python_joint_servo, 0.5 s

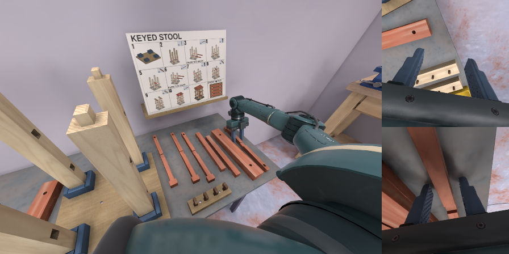R joints 58 53 -63 56 74 -100 2, 447 -484 17, -35 0 -94, -3 -100 1, 40. L joints 84 119 -65 135 -73 102 -107, 202 430 252, 0 -1 -100, -81 59 -1, 61. Torso joints 296. Base. Head -25 41. Camera 106 -36 533, 69 -32 -65, -42 -91 0
right.servo_j([1.008, 0.919, -1.100, 0.970, 1.297, -1.748, 0.031])
right.gripper.move(0.040)
left.servo_j([1.467, 2.070, -1.133, 2.363, -1.275, 1.773, -1.868])
left.gripper.move(0.061)
torso.move(0.296)
base.move(0.000, 0.000, 0.000)
head.move(-0.436, 0.708)

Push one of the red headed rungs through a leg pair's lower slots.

right.servo_j([1.008, 0.919, -1.100, 0.969, 1.296, -1.748, 0.030])
right.gripper.move(0.000)
head.move(-0.434, 0.708)
